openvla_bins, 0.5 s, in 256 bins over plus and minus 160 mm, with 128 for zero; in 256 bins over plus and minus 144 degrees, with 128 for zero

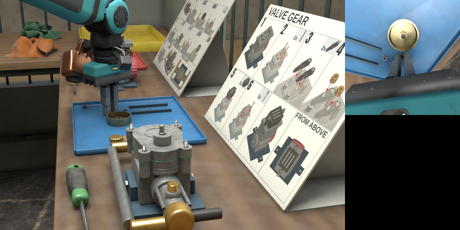R -149 -11 1055, 0 94 34, -68 25 -69, 9. Camera 373, 0 -94 -35

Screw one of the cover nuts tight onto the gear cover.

141 100 65 128 123 126 1
